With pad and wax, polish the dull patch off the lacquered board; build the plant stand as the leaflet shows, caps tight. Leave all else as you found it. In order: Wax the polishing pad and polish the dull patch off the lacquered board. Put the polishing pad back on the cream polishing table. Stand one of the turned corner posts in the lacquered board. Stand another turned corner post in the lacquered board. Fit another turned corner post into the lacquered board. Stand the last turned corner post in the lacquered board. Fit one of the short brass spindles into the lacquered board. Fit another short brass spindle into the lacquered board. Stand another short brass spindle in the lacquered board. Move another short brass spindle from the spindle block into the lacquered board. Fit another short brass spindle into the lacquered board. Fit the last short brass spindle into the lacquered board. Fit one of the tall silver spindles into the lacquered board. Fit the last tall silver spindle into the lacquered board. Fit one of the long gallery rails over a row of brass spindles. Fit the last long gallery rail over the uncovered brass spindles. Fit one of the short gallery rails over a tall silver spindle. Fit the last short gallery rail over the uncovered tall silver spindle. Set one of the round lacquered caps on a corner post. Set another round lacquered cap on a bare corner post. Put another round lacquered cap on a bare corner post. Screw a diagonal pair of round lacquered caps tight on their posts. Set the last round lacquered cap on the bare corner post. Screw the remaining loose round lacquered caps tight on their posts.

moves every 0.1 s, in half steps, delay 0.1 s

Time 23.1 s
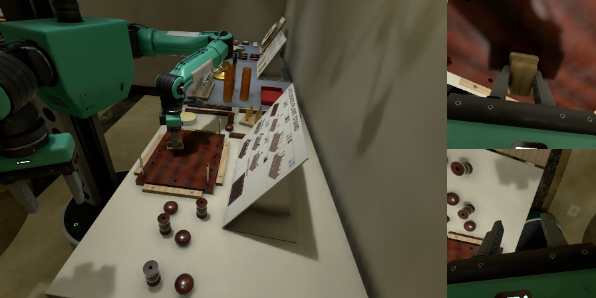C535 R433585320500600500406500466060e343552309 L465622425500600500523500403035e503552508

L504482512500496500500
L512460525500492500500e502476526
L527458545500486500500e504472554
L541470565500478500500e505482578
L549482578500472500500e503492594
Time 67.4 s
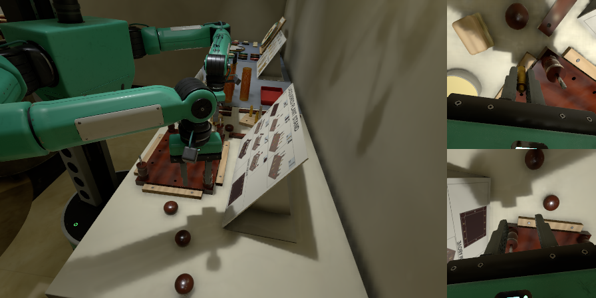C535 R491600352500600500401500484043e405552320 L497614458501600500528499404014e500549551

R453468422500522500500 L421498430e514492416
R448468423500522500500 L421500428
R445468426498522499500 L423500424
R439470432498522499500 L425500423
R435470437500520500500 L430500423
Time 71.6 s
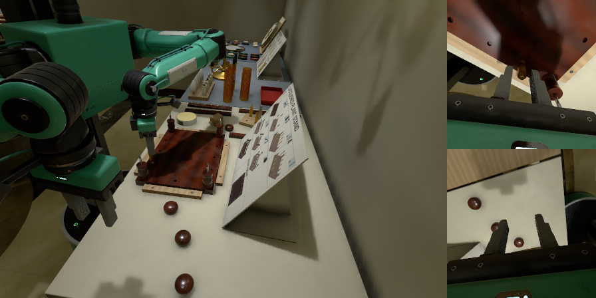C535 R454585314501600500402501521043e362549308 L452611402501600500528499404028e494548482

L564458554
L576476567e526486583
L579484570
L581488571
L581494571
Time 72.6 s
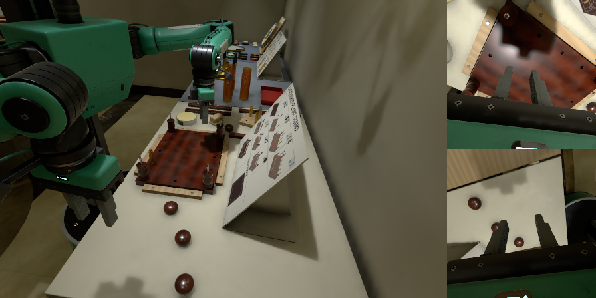C535 R454585314501600500402501521043e362549308 L493601436500600499528499404028e503544525

L581500571e495510570
L581502571e493510563
L579504570e492508554
L579502570
L581504571
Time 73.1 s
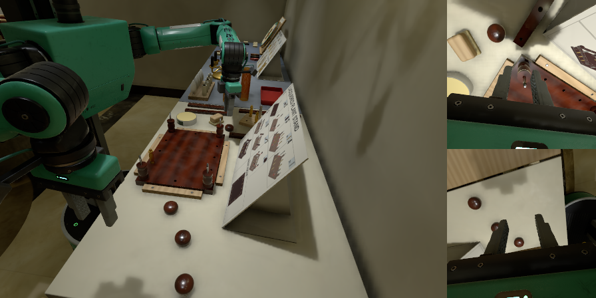C535 R454585314501600500402501521043e362549308 L515602454500600500528500404031e501545544

L581506571
L580508568
L576510567e493510527
L573514564e491504525
L563518556
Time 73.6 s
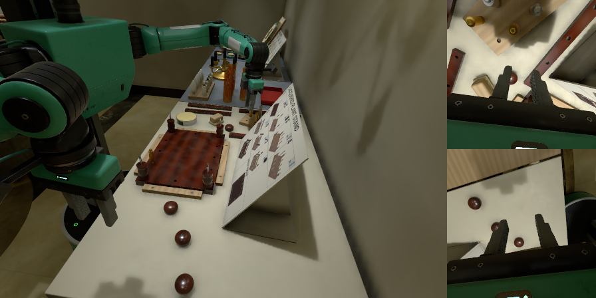C535 R454585314501600500402501521043e362549308 L537604473500600500528500404031e498548556

L550524545
L533522528
L514510513
hold
hold
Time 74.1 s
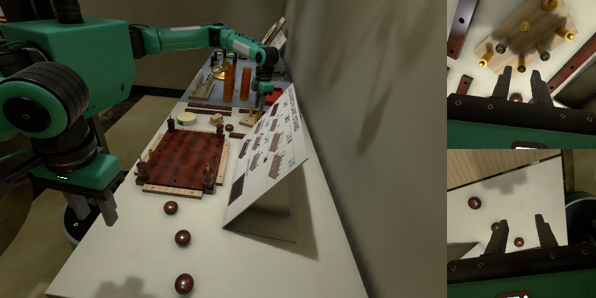C535 R454585314501600500402501521043e362550308 L547609481500600500528500404031e497551559

hold
L497520501
L498542499
L497552501
L499548502
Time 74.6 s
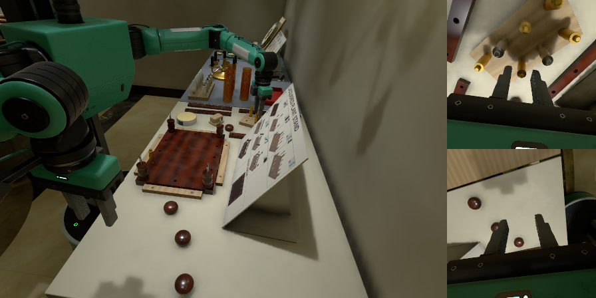C535 R454585314501600500402501521043e362550308 L547615481500600500528500404031e498553559

L499536502
L497522501
L497510501
hold
hold
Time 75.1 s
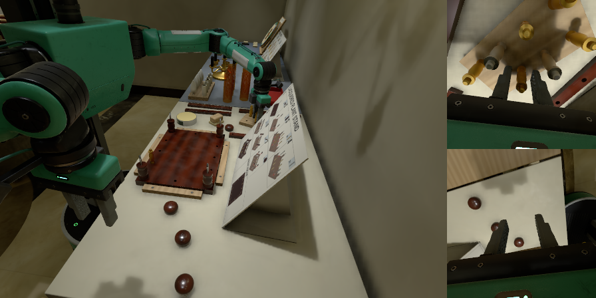C535 R454585314501600500402501521043e362550308 L547623481500600500528500404031e498557558

L499498502501500498469
hold
hold
hold
L497492501
L496470501e501486496
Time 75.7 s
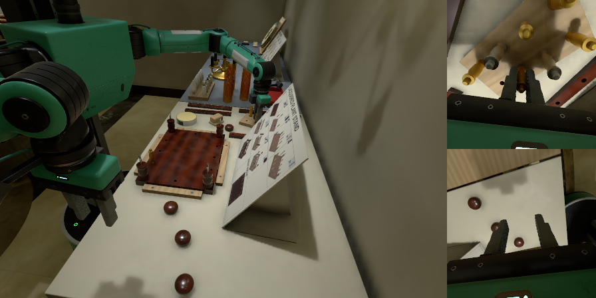C535 R454585314501600500402501521043e362550308 L547622481501600500528500404014e498557558

L488450498e501478498
L458458486e499482502
L427478473e497490503
Re510506501 L411490463e501496498
L408494460499500502500e503498492
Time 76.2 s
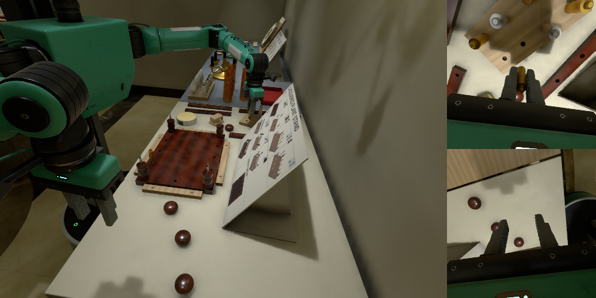C535 R453585314501600500402501521043e362549308 L536615476502600500528500404014e497552560

L407492457e506490483
L407496457
L409496456
L412498455
L411498452
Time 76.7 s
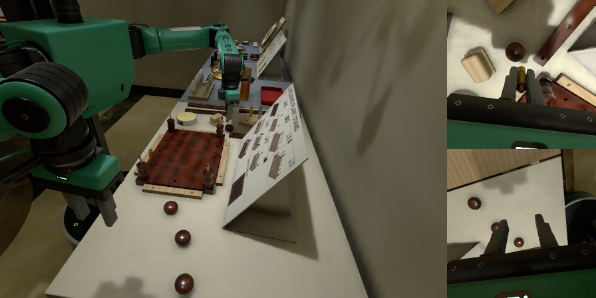C535 R454585314501600500402501521043e362549308 L511614464501600500528500404014e499551556

L411498450
L414498449e514496441
L416498450e513492439
L415498447
L415500445
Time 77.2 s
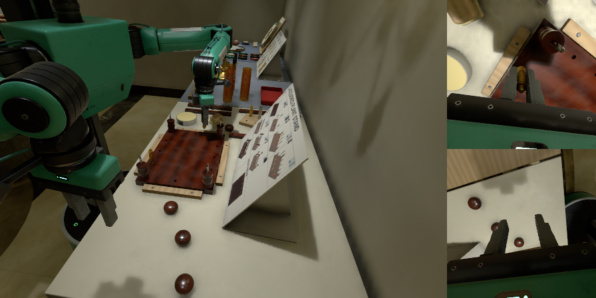C535 R454585314501600500402501521043e362549308 L488614450501600500528500404014e502550542

L417500441
L421502441
L424502440e499498411
L424502438
L431504438
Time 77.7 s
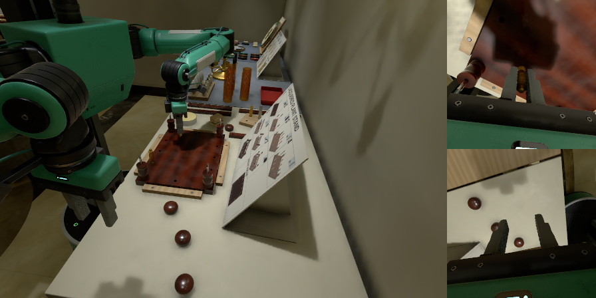C535 R454585314501600500402501521043e362549308 L467614433501600500528500404014e504550519

L436506440
L448508448
L462510457
L481506476
hold
